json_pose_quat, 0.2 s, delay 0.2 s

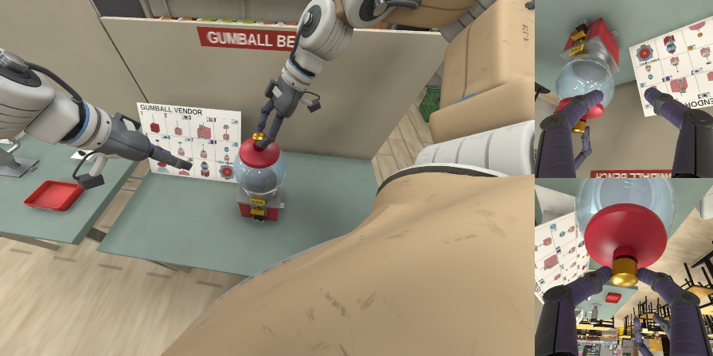R 363 -238 359, 24 41 -88, -86 50 0, 26, tips 0 -21 145, 0 22 146. L 405 -41 371, 19 -45 -87, 92 40 -1, 47, tips 0 32 146, 0 -32 147. Base. Head -37 54. Camera 76 -46 664, 46 -35 -81, -60 -80 0
{"right": {"position": [0.363, -0.238, 0.359], "rotation": [0.209, -0.484, 0.841, 0.121], "gripper": 0.026, "thumb": [0.000, -0.021, 0.145], "index": [0.000, 0.022, 0.146]}, "left": {"position": [0.405, -0.041, 0.371], "rotation": [0.210, 0.531, 0.809, -0.142], "gripper": 0.047, "thumb": [0.000, 0.032, 0.146], "index": [0.000, -0.032, 0.147]}, "base": [0.000, 0.000, 0.000], "head": [-0.643, 0.948]}

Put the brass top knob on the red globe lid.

{"right": {"gripper": 0.037, "thumb": [0.000, -0.026, 0.146], "index": [0.000, 0.027, 0.146]}, "left": {"position": [0.404, -0.041, 0.371]}}
